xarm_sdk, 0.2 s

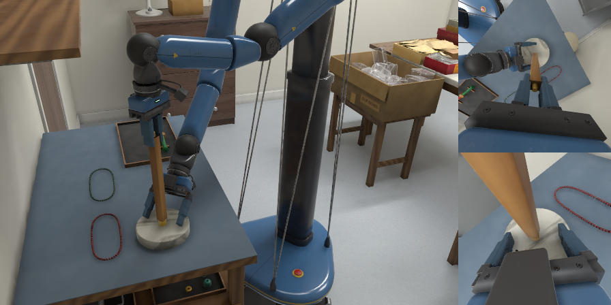R 662 -4 46, 75 27 -61, 34 -94 0, 94. L 670 -2 302, 0 0 -100, 99 14 0, 21. Base. Camera 1244 711 777, -67 -55 -50, -63 78 0
right.set_servo_cartesian([662.4, -4.3, 46.4, 180.0, -52.8, 19.8])
right.set_gripper_position(849)
left.set_servo_cartesian([669.8, -1.7, 301.6, -179.8, 0.2, 97.9])
left.set_gripper_position(193)
base.move(0.0, 0.0, 0.0)

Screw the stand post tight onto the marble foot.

right.set_servo_cartesian([660.2, -4.6, 40.1, 180.2, -51.8, 19.6])
left.set_servo_cartesian([671.2, -0.2, 300.8, -180.2, -0.2, 69.8])
left.set_gripper_position(4)
base.move(-0.1, 0.1, 0.0)
